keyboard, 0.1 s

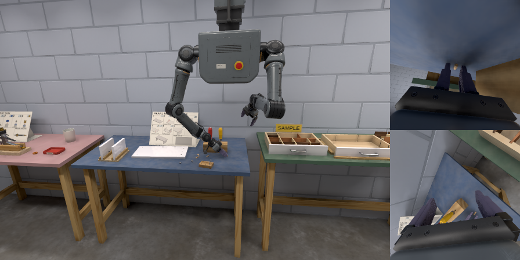R 379 485 1635, -12 84 53, 55 50 -66, 94. L 203 729 1561, 71 71 3, -5 1 100, 24. Base. Camera 748, -1 32 95, 100 4 0

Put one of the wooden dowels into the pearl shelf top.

L> x24
